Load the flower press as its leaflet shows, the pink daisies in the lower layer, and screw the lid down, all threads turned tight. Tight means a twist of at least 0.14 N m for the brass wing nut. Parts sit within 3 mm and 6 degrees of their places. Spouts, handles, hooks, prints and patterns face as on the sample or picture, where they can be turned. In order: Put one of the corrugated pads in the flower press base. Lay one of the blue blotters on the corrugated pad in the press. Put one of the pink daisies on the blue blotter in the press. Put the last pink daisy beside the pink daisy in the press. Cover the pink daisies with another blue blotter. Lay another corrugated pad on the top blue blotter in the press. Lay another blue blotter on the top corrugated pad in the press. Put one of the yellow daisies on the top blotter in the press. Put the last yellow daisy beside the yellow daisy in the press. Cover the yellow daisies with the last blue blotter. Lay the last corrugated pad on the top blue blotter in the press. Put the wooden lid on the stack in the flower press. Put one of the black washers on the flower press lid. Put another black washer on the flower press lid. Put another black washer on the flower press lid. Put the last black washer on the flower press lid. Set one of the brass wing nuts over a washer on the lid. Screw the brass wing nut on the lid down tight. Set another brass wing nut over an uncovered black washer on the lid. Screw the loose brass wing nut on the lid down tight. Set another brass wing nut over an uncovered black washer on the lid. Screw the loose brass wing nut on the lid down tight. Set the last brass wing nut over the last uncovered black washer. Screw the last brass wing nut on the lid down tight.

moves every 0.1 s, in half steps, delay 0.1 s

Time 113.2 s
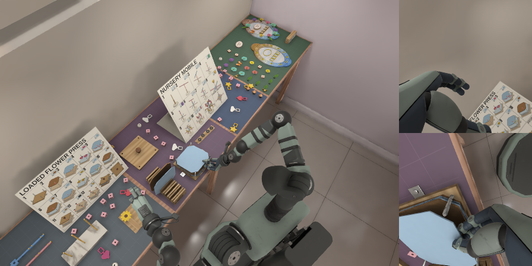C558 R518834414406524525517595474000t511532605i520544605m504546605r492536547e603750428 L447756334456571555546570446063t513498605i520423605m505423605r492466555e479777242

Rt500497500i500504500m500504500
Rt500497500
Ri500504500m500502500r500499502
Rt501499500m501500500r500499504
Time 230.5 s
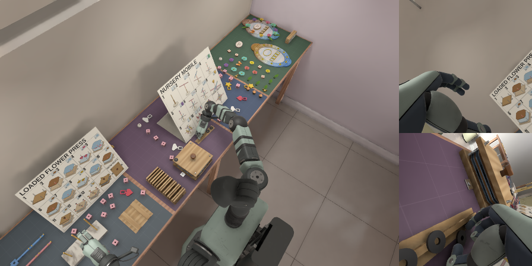C558 R513851469483598506466500406017t514518590i514560591m505536562r492534556e556770434 L410756295444571541559570459063t512499605i520423605m505423606r492466555e463777214

Rt500502499i500498499m500500498r500500498
Rt500502498i500497498m500500497
R502496499r500500497
R501490498t500503499i500497499m500500497
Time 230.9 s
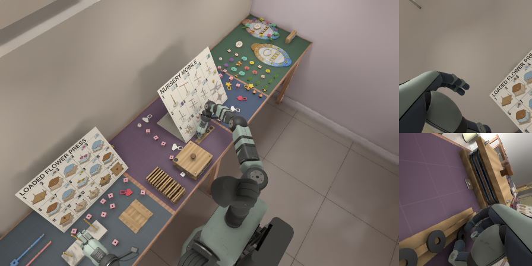C558 R513851469483598506465500406008t514525590i515555591m505536561r492534554e556770434 L410756295444571541559570459063t512499605i520423605m505423606r492466555e463777214

R501482498501500502500t500502500i500498500r500500498
R501474498m500500497r500500498
R502472499t500501500i500499500r500500498
R502478499t500500501i500499501m500500505r500500504
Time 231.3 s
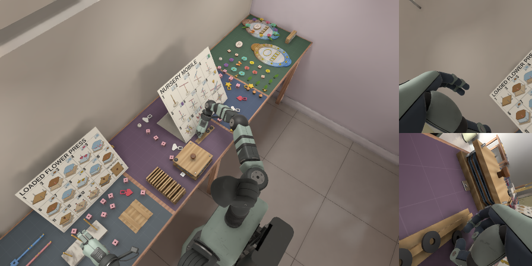C558 R513848469482598507465500406005t514527589i515552590m505536557r492534552e557767434 L411756295444571541559570459063t512499605i520423605m505423606r492466555e463777214

R501486498
Rt500503499i500497499m500500502r500501502
Rt500499500i500500501m500501502r500500501
Rt500502500i500498500m500501500
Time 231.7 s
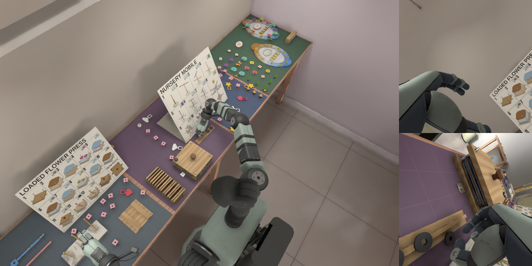C558 R513844469482598507466500406003t514528590i515550591m505536561r492534554e558765434 L411756295444571541559570459063t512499605i520423605m505423606r492466555e463777214

R502498499t500499501i500501501m500500501
Rm500500501
hold
Rt500496500i499504500
Rt500493502i499507500
Rt499491500i498510500
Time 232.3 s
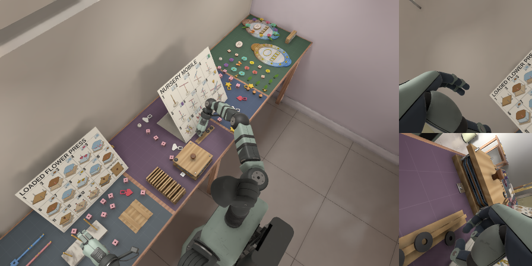C558 R513844469482598507466500406007t514525590i515553592m505537563r492533555e558765434 L411756295444571541559570459063t512499605i520423605m505423606r492466555e463777214

Rt499493500i499507500
hold
hold
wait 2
R501498498499502496500
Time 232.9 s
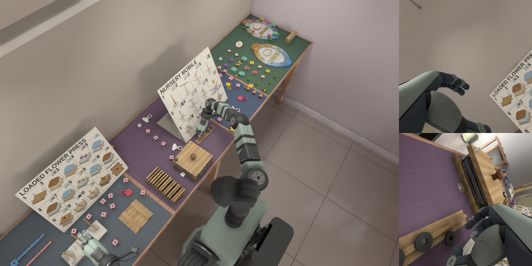C558 R513844469482598507465500406019t513517591i514562592m505537563r492533555e558765434 L411756295444571541559570459063t512499605i520423605m505423606r492466555e463777214

R499498498495504491500
R499500498493508483500
R499500498492510479500
R498500499493510481500
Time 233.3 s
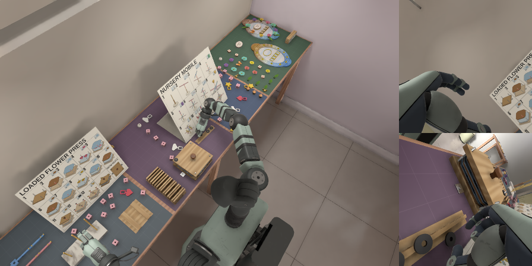C558 R513845469489599504462500407019t513517591i514562592m505537563r492533555e556767434 L411756295444571541559570459063t512499605i520423605m505423606r492466555e463777214

R499500498494508487500
hold
R501498498499500498500
R501498498
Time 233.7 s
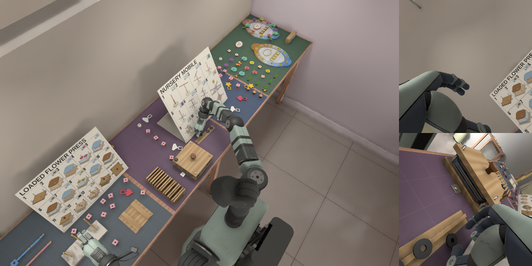C558 R513845469499600500457500410019t513517591i514562592m505537563r492533555e552769433 L410756295444572541559570459063t512499605i520423605m505423606r492466555e463777214

hold
R501500498
R501510498
R504520499
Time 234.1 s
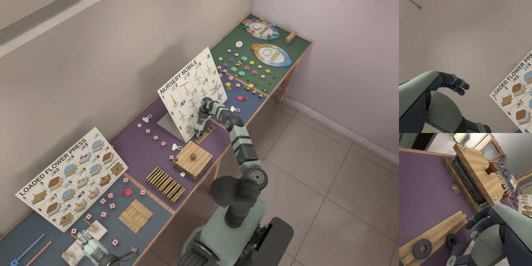C558 R513845469499600500458500409019t513517591i514562592m505537563r492533555e552769433 L411756295444571541559570459063t512499605i520423605m505423606r492466555e463777214

R502524499
R502522499
R501516498
R501508498
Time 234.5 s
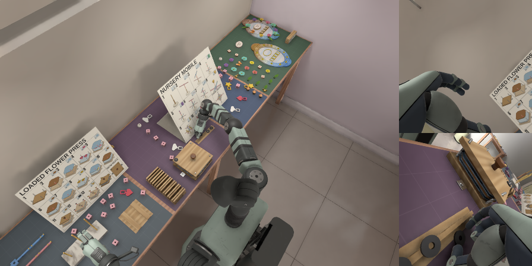C558 R513850469499600500458500409019t513517591i514562592m505537563r492533555e551774433 L410756295444571541559570459063t512499605i520423605m505423606r492466555e463777214

hold
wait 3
Rt500502500i500499501
Rt501505500i501495501
Ri501492501
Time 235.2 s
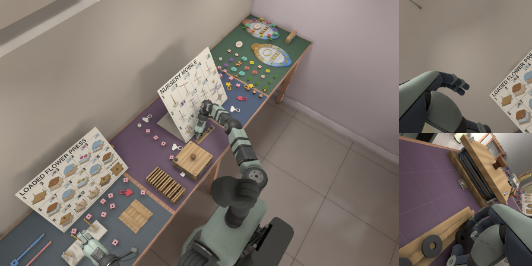C558 R513851469499600500458500409018t513518591i514561591m505537563r492533555e551775432 L411756295444571541559570459063t512499605i520423605m505423606r492466555e463777214

R502502499i501495500
Rt500502500i500495500
Ri500496500
Rt500502500
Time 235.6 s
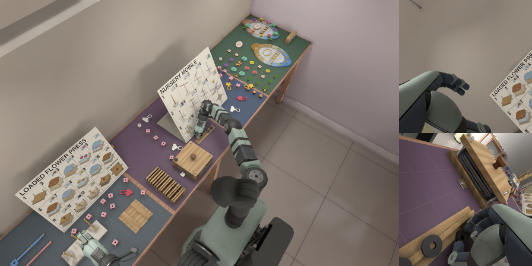C558 R513851469499600500458500409010t514522591i515554591m505537563r492533555e551775432 L410756294444571541559570459063t512499605i520423605m505423606r492466555e463777214

Rt500499499i500499500
Rt500502499i500498499m500500499r500500499
Rt501503498i501497498m500500497r500500498
Rt501504499i501496499r500500497
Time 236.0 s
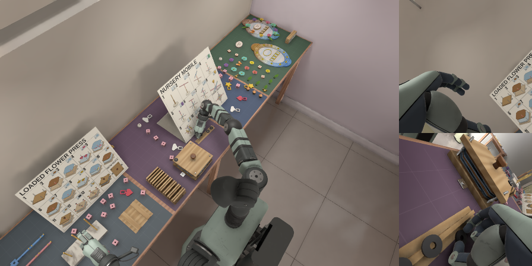C558 R513851469499600500458500409009t514523590i515552591m505537562r492534555e551775432 L410756295444571541559570459063t512499605i520423605m505423606r492466555e463777214

R503494497m500500497
R503488497t500503499m500500497r500500498
R502478499r500500498
R502470499t500505498i501494497m500500497r500500498
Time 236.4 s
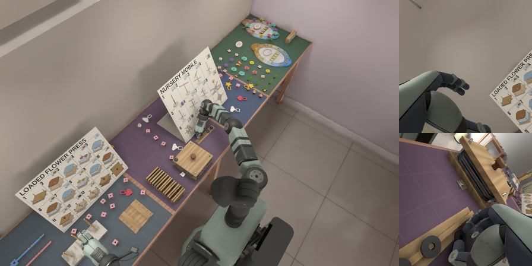C558 R513849469499600500458500409008t515524591i515552592m505537558r492534552e551774433 L410756295444571541559570459063t512499605i520423605m505423606r492466555e463777214

R501474498
R501482498m500500497r500501498
hold
R501496498
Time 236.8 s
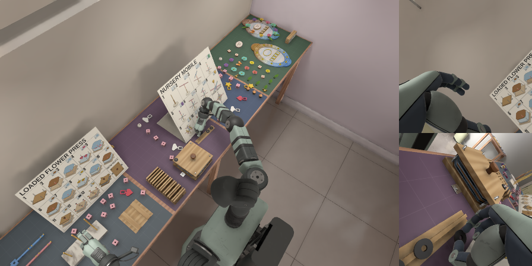C558 R513845469499600500458500409008t515524591i515552592m506537555r492534549e552770433 L411756295444571541559570459063t512499605i520423605m505423606r492466555e463777214

Rm500501498r500501498
hold
hold
R498494494500508500500
R495488489500518500500
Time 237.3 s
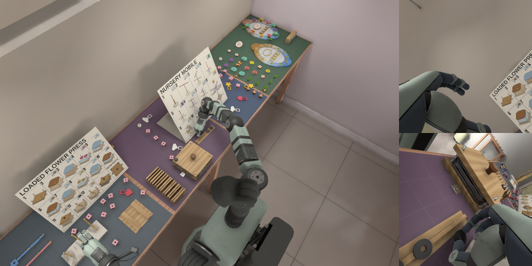C558 R513845469499600500458500409009t515524591i515552592m506538553r492535547e552769433 L411756295444571541559570459063t512499605i520423605m505423606r492466555e463777214

R490478480500530500500
R488472472500542500500
R485470469500548500500
R484472467500550500500e555448495
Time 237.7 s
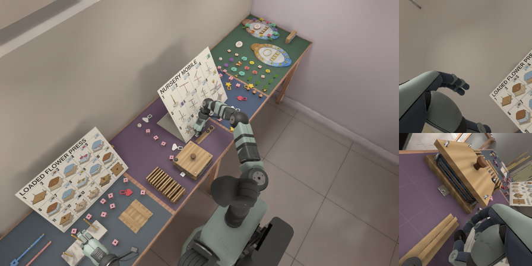C558 R511842466499600500443499418009t515524591i515552592m506538552r492535547e557759433 L410756295444571541559570459063t512499605i520423605m505423606r492466555e463777214

R482472468500550500500
R482472466500550500500
R482474466500550500500
R482478466500550500500
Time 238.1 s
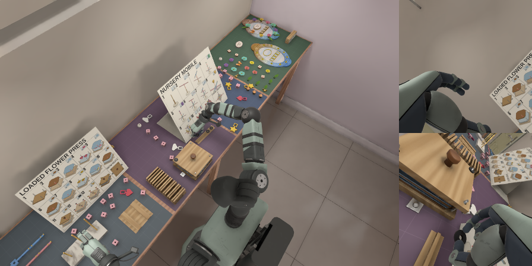C558 R506836458499600500415499448009t515524591i515552592m506538552r492535547e569749432 L411756295444571541559570459063t512499605i520423605m505423606r492466555e463777214

R479480464501550502500
R479484464501550502500
R479490464500548500500
R481494464500546500500
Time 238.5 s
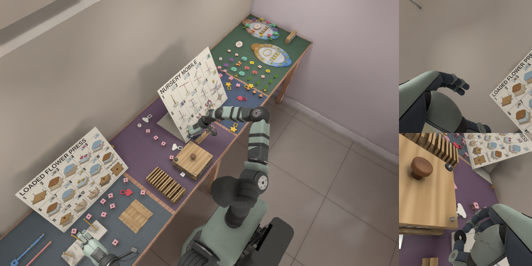C558 R502832451498600500402498482009t515524591i515552592m506538552r492535547e579745430 L411756295444571541559570459063t512499605i520423605m505423606r492466555e463777214

R485498471500536500500
R489498482500524500500
R495498491500512500500
hold
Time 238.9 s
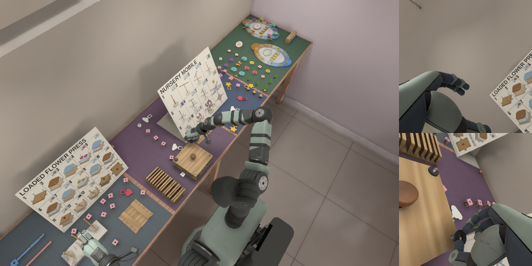C558 R498831445499600500400499507009t515524591i515552592m506538552r492535547e580744429 L410756295444571541559570459063t512499605i520423605m505423606r492466555e463777214

R502500499
hold
hold
R502500499
